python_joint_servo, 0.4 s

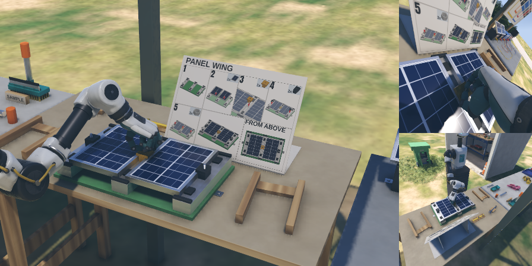R joints 34 13 86 -18 -95 49, 550 -399 72, 0 1 -100, 52 -85 -1, 1, tips 18 35 105, 19 58 108, 7 44 64, -10 41 57, -21 40 52. Torso joints 340. Base. Camera -528 -1087 811, 80 38 -47, 44 -90 2
arm.servo_j([0.586, 0.219, 1.502, -0.315, -1.656, 0.859])
arm.gripper.move(0.001)
arm.move_thumb(0.018, 0.035, 0.105)
arm.move_index(0.019, 0.058, 0.108)
arm.move_middle(0.007, 0.044, 0.064)
arm.move_ring(-0.010, 0.041, 0.057)
arm.move_little(-0.021, 0.040, 0.052)
torso.move(0.340)
base.move(0.000, 0.000, 0.000)

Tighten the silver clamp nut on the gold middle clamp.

arm.servo_j([0.653, 0.163, 1.381, -0.473, -1.734, 1.076])
arm.gripper.move(0.006)
arm.move_thumb(0.018, 0.031, 0.107)
arm.move_index(0.018, 0.063, 0.108)
arm.move_middle(0.007, 0.044, 0.065)
arm.move_ring(-0.010, 0.041, 0.058)
arm.move_little(-0.021, 0.040, 0.053)
